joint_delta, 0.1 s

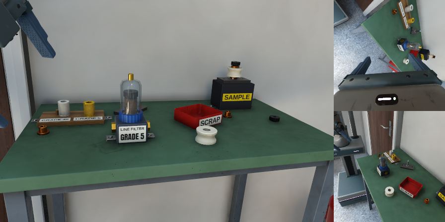R joints 31 3 21 127 49 53 -17, 454 68 186, 23 58 -78, 32 71 63, 110. Torso joints 474. Camera 605 -289 266, 12 94 -32, 99 -11 5

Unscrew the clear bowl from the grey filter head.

R439536547460447403405500
